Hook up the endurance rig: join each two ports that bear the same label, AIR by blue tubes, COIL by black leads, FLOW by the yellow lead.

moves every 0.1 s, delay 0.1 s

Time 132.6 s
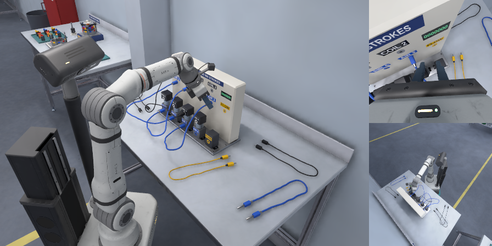C536 R528658489550586509518500402029e445606408

R517512462499531500500
R516512461499531500500
R515512461500531500500
R514512461500531499500
R514512462500531499500
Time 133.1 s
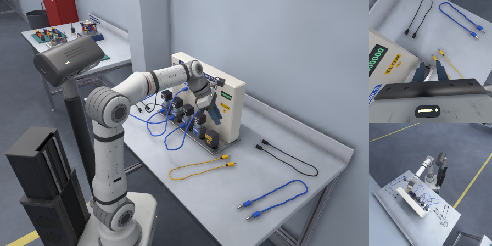C536 R536665469547586481462500407029e448607410

R514512463500531500500
R514511462500531500500
R514512463499531500500
R513512463499530500500
R513512464500530500500
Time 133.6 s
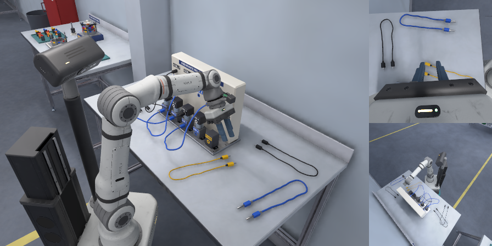C536 R544671449530586459419500442029e457609414

R512512464500531500500
R512512464500531500500
R512512465500531500500
R512511465500531499500
R513512466499530499500
